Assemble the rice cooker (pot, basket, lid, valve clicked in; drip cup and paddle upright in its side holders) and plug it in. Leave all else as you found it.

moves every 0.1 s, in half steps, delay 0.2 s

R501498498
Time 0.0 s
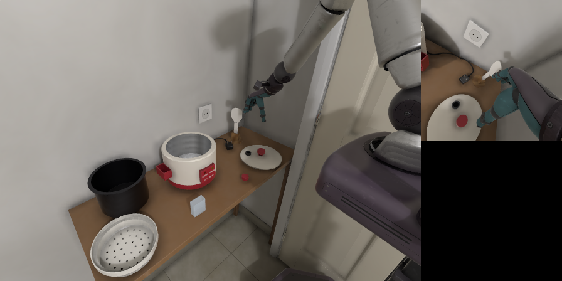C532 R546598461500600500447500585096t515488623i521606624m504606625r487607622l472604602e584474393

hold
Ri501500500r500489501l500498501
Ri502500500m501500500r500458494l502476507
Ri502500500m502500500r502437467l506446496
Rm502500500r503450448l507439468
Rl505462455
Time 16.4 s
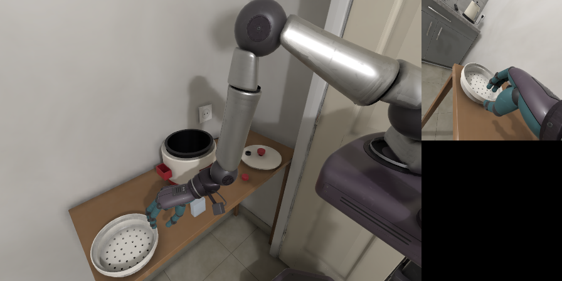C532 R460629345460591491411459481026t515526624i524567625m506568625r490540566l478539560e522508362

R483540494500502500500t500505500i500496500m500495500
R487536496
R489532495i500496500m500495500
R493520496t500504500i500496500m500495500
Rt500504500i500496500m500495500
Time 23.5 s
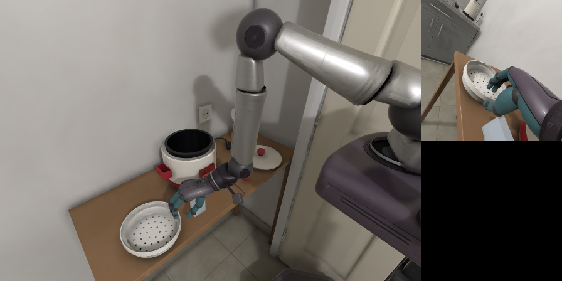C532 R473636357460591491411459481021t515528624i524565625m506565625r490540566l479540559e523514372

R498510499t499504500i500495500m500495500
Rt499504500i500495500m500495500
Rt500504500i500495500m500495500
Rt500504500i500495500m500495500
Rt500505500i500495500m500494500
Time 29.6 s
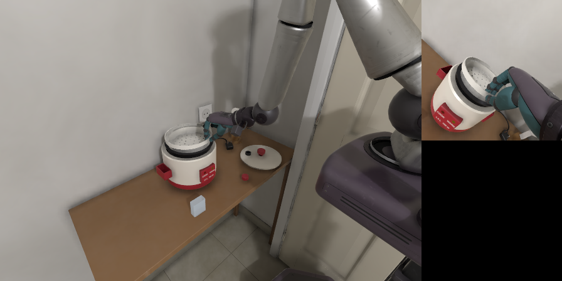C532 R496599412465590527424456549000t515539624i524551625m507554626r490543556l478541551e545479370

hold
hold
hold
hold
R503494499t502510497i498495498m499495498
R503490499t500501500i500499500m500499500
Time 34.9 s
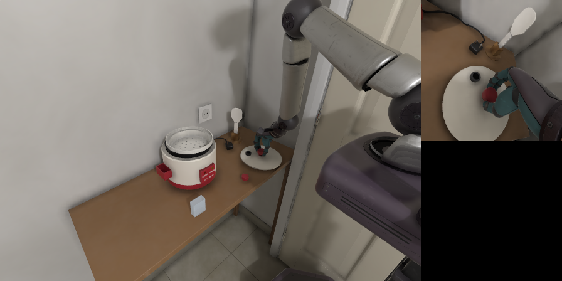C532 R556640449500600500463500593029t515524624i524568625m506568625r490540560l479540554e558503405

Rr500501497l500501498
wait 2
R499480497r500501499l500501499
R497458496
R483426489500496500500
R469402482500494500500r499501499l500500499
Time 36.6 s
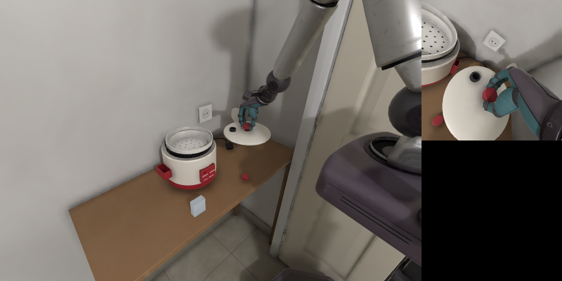C532 R531595436500600500450500587029t515524624i524568625m506568625r489542556l478542551e566467373

R386438452500486500500
R377458452499486502500
R371480453500486500500
R369496459499486502500
R369510466500486500500
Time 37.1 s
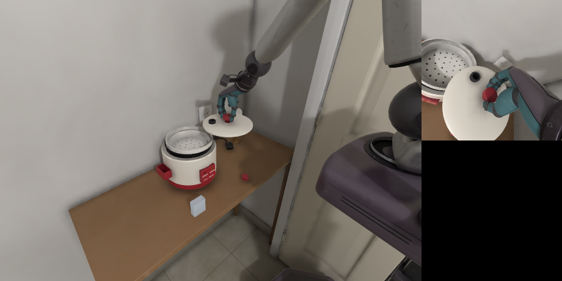C532 R508583426500600500442500581029t515524624i524568625m506568625r489542556l478542551e562465361

R374518475499488502500
R388520482499490502500
R403520487499490502500
R426518492
R445514497502494501500
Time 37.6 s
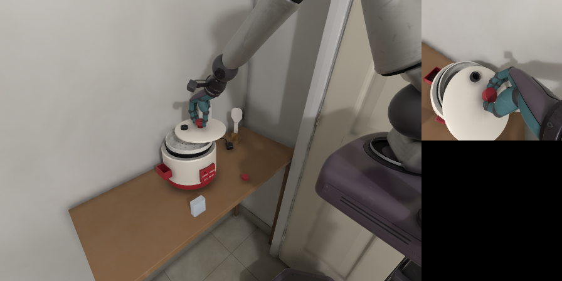C532 R483587421500600499435501576029t515524624i524568625m506568625r489542556l478542551e549472360

R468508497
R483502498
hold
hold
hold
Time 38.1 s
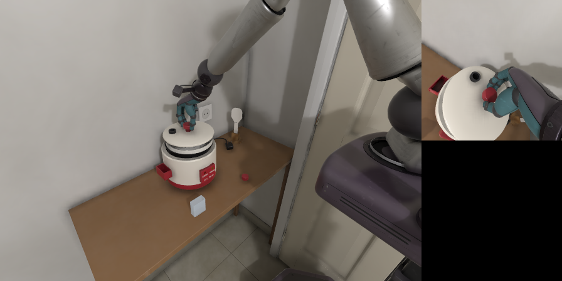C532 R475589421500600500433500575029t515524624i524568625m506568625r489542556l478542551e544476360

hold
hold
R504496500
R506496501
hold
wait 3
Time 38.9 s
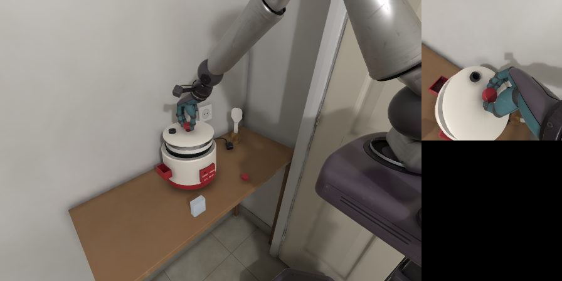C532 R476589421500600500433500575029t515524624i524568625m506568625r489542556l478542551e544476360

R503500499496500498500e504502518
R503506499494500495500
R502510501494500495500
R501512503496500496500
R502510501
R502508501
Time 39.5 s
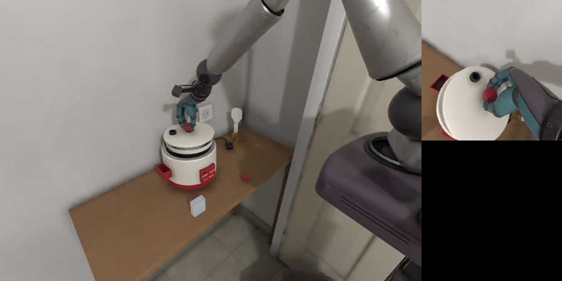C532 R476591421503600497433504574029t515524624i524568625m506568625r489542556l478542551e545477363

R502508501502500501500
R502508501503500504500
R503510499504500504500
R506510496506500505500
hold
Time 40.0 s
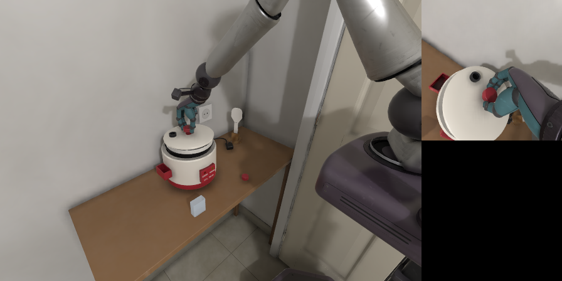C532 R475593422502600498433503574029t515524624i524568625m506568625r489542556l478542551e543478364

hold
hold
R503500499
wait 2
Rt501516496i499491498m500492497
R503496499t500499500i500499500m500499500
Rt500498500i500502500m500502500
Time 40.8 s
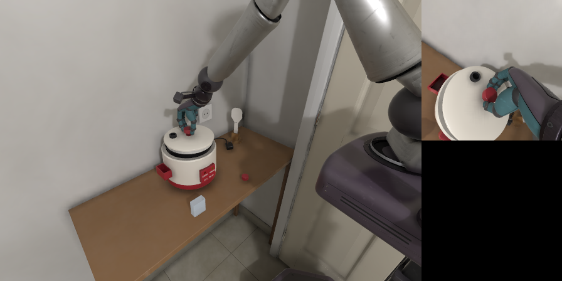C532 R476594421500600500433500575029t515524624i524568625m506568625r489542556l478542551e542478362

R504492500t500497500i500504500m500504500
R505472498t500492500i500511500m500511500r500499502l500499501
R515450496t500491500m500510500r501497503l501497503
R545438491t500495500i499506500m500506500r500499506l501498505
R581438487r500500504
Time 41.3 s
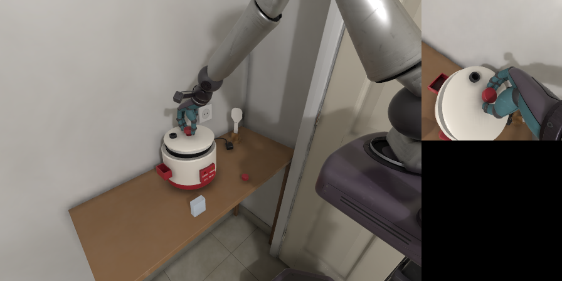C532 R476592421500600500433500575044t515517625i524576626m506576625r490541557l478541551e544476361

R613448480r500499503
R630458478r500500502l500501503
R638478475r500500502
R640498476r500500502l500500502
R628536477r500500502
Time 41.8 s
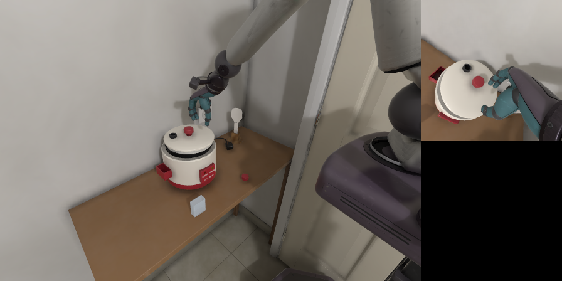C532 R493582418500600500433500575051t515514624i523579626m506580625r490540563l478540557e560464358

R613570480500500500500r500500502l501500501
R594600482l501500501
R579616486
R569626488l500499501
R561630490
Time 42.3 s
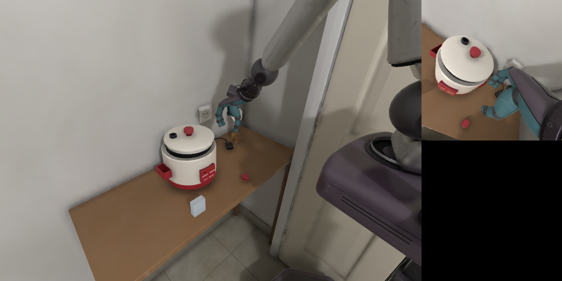C532 R516592414500600500433500575051t515514624i523579626m506580625r490540566l479540559e561465361

R555632489e405598564
R549628491e408608563
R543618490e419610558
R539604493e436602553
R531584496e452588543
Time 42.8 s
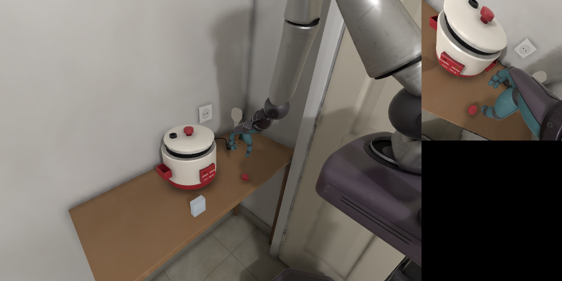C532 R527618412500600500433500575051t515514624i523579626m506580625r490540566l478539560e543484374

R524566496e466570532
R515540496e479546519
Re489524508
R505506498
hold
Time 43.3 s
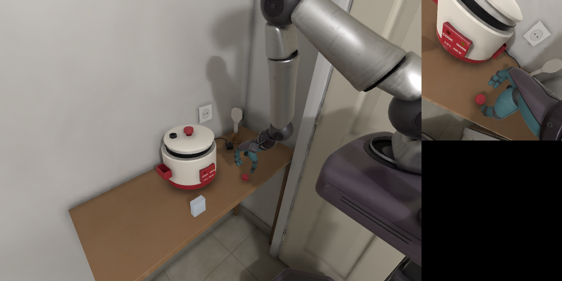C532 R532633412500600500433500575051t515514624i523579626m506580625r490540566l478539560e536497380

hold
hold
R502518501499500502500
R500536500
R500550500
R500550500t500505500i500495500m500495500
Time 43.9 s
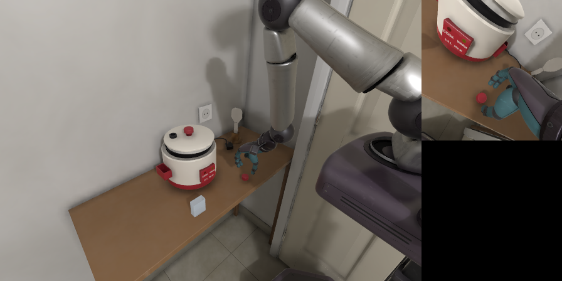C532 R532635412500600500433500575051t515514624i523579626m506580625r490540566l478539560e535499381

R502546501
R503538499t500505500i500495500m500495500
R503526499t500504500i500495500m500495500
Rt500504500i500494500m500495500
Rt500504500i500494500m500495500
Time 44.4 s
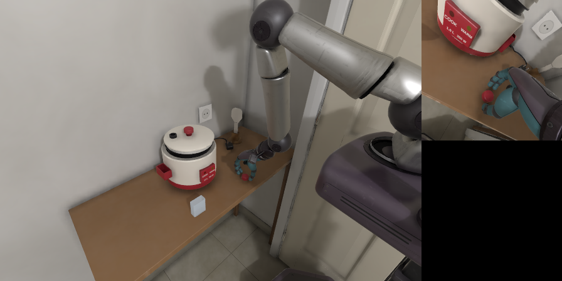C532 R532644412500600500433500575040t515519624i523574626m506574625r490540566l478539560e532509384

Rt500504500i500494500m500495500
Rt500505500i500494500m500495500
Rt500505500i500494500m500495500
Rt500505500i500494500m500495500
Rt500505499i500497499m500498499
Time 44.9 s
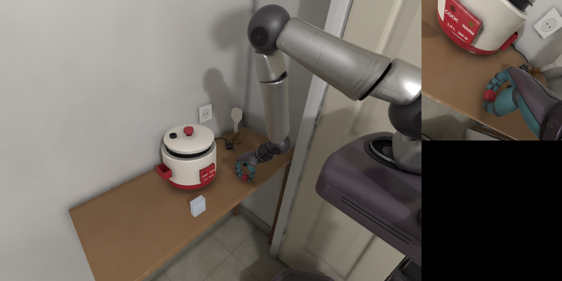C532 R531645412500600500433500575026t515525625i524565626m506567626r490540566l478539560e532509384

Rt501513497i499495498m500495498r500501498l500501498
Rt502521493i498491496m499492496r500500497l501500497
R503496499t502522493i498490496m499490496r500500497l501501497
R502476501t502522493i498488496m500489495r500500497l501501497
R498452499m500489496r500500497
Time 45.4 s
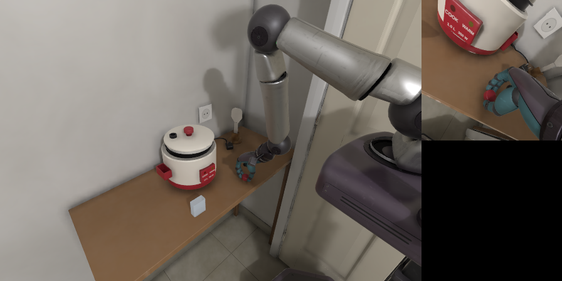C532 R531645412500600500433500575022t515527624i523563625m506565625r490540564l479539558e532509384

R487418496r500500497l500500498
R472394493r500500497l500500498
R457376487e544372426
R447368485r500501497l500501498
R439364483
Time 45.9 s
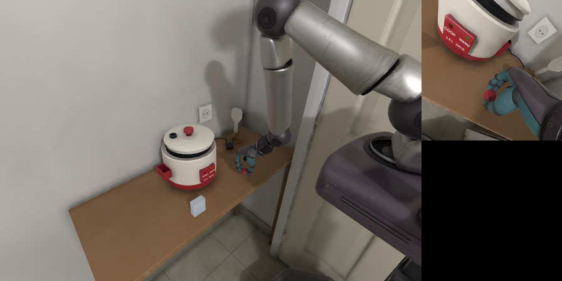C532 R529632411499600500433500575022t516527624i523563625m506565625r490540559l479540554e537493377

R437364482
R434364485t501522494r500501499l500501498
R429366485
R422370486
R413378486t501522493r499501499
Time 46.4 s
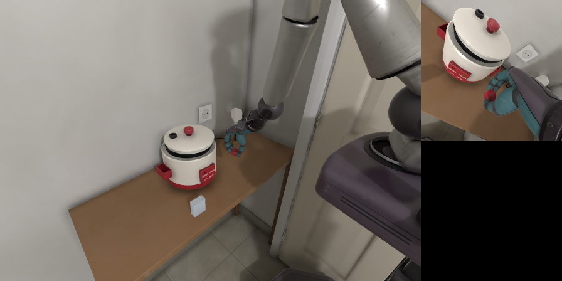C532 R516606408500600500433500575022t515527624i523563625m506565625r490541557l478542551e551470360

R400390490
R386408495
R373440503
R363470514
R363498528
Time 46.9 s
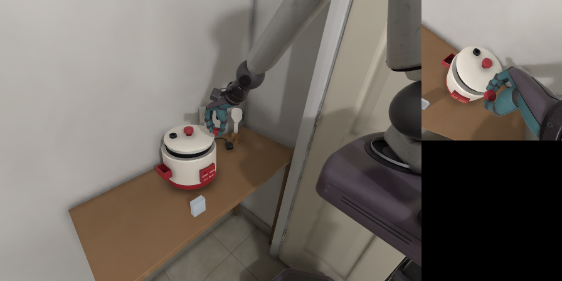C532 R496584407500600500433500575022t515527624i523563625m506565625r490542556l478542551e556465347

R367514538500500500500
R385522543
R404524544
R428522537
R449518530
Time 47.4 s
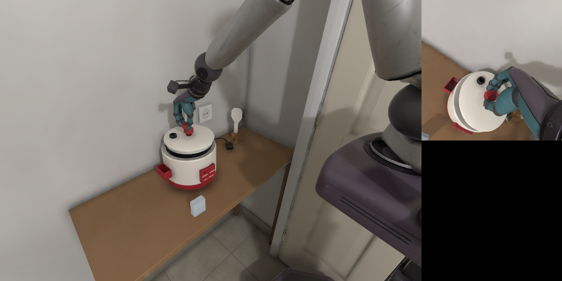C532 R470584413501600500433501575022t515527624i523563625m506565625r490542556l478542551e541476351

R470510519
hold
R496500503
hold
hold
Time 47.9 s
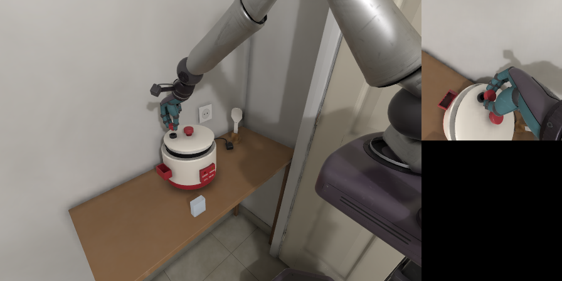C532 R461587418500600500433500575022t515527624i523563625m506565625r490542556l478542551e536482355

hold
R503508499t502526491i498486496m500487495r500501500
R502520496t503533487i498482494m500483493
R502524496t503534485m499483492
R501522498t503535485i497482493
